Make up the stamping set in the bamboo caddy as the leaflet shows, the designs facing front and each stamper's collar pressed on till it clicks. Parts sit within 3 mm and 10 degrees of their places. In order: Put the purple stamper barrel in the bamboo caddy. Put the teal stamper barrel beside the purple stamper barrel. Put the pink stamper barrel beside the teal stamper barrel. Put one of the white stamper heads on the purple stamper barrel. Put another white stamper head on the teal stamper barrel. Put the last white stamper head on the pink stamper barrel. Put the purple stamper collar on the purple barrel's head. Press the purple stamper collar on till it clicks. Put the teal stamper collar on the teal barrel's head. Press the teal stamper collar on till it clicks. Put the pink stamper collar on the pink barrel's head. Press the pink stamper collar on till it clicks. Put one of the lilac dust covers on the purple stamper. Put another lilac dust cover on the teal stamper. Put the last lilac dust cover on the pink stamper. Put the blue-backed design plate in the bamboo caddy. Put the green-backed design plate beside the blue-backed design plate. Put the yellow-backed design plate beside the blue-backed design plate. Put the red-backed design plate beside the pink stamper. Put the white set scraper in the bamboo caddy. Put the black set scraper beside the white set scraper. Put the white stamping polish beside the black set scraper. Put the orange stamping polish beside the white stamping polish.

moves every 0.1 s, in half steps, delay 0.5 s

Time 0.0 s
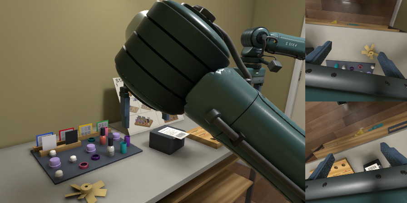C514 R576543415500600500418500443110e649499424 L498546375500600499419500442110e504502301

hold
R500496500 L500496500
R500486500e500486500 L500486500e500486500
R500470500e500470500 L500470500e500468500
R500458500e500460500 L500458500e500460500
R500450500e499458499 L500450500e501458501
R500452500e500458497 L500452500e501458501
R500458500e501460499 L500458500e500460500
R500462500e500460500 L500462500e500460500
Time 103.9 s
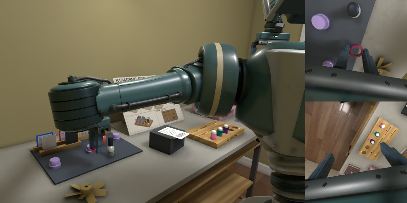C514 R616512465500600500400500509110e678468424 L460584419500600500571500429030e465526345

L617496557
L617496557
L617496557
L618496555
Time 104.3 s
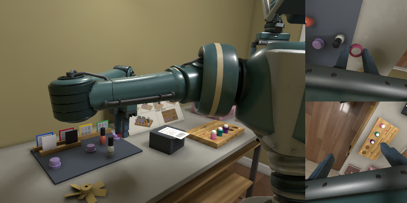C514 R616512465500600500400500509110e678468424 L482576429499600500571500429030e459524360

L619498557
L618500558e557466644
L617500557e575466633
L618500558
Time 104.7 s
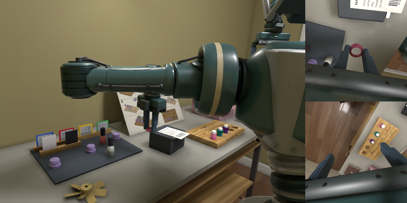C514 R616512465500600500400500509110e678468424 L507576442499600500571500429030e457517391

L618502558
L617510557
L611518554
L597524549
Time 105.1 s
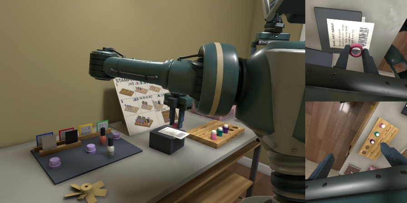C514 R616512465500600500400500509110e678468424 L533575454499600499571500429030e469510424

L578524540e574508541
L548530525
L522534515
L507524507500500497500
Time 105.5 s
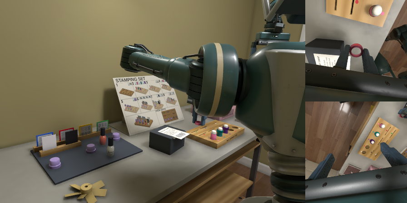C514 R616512465500600500400500509110e677468424 L559577466499600499571500429030e491509446

L502508504
hold
hold
hold
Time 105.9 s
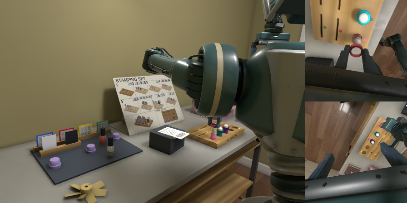C514 R616512465500600500400500509110e677468424 L573582472499600500571501429030e503511452

L497504500
L496506499
L496510499
L499510501
